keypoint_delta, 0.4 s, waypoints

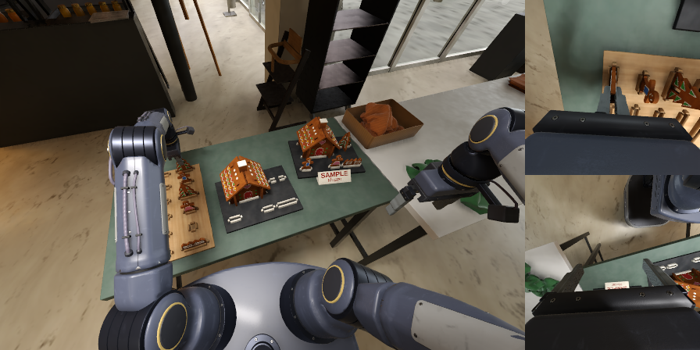R 362 419 214, 0 100 0, -99 0 -12, 110. L -358 659 555, 0 100 0, 32 0 -95, 8. Base. Camera 1538, 0 81 59, 100 0 0

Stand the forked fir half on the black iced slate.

R500500500500500500500500500 L509436499498499507503499492 B500500500
